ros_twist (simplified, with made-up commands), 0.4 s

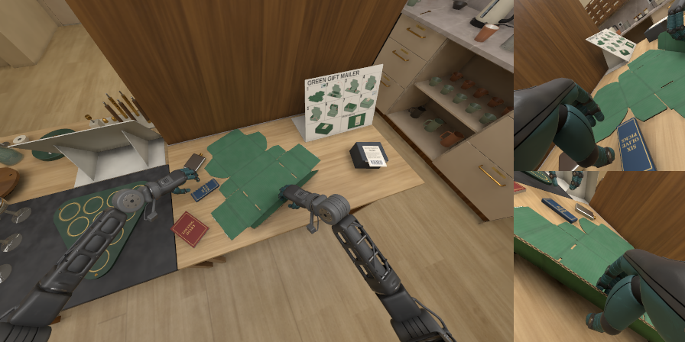R 471 -123 827, 11 12 -99, 71 68 17, 28, tips 15 26 124, 21 69 125, 4 69 125, -12 69 121. L 531 267 865, 30 -27 -91, -66 63 -41, 42, tips 15 -18 125, 21 -75 125, 4 -76 125, -13 -76 122. Base. Head 0 60. Camera 227 0 1505, 50 0 -87, 0 -100 0

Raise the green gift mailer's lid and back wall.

right_twist: {linear: {x: 0.004, y: 0.004, z: 0.000}, angular: {x: 0.00, y: 0.00, z: 0.00}}
right_gripper: {position: 0.028}
right_thumb: {thumb_x: 0.000, thumb_y: 0.000, thumb_z: 0.000}
right_index: {index_x: 0.000, index_y: 0.000, index_z: 0.000}
right_middle: {middle_x: 0.000, middle_y: 0.000, middle_z: 0.000}
right_ring: {ring_x: 0.000, ring_y: 0.000, ring_z: 0.000}
left_twist: {linear: {x: -0.003, y: -0.001, z: -0.002}, angular: {x: 0.00, y: 0.00, z: 0.00}}
left_gripper: {position: 0.042}
left_thumb: {thumb_x: 0.000, thumb_y: 0.000, thumb_z: 0.000}
left_index: {index_x: 0.000, index_y: 0.000, index_z: 0.000}
left_middle: {middle_x: 0.000, middle_y: 0.000, middle_z: 0.000}
left_ring: {ring_x: 0.000, ring_y: 0.000, ring_z: 0.000}
cmd_vel: {linear: {x: 0.000, y: 0.000}, angular: {z: 0.000}}
head: {pan: 0.00, tilt: 0.00}
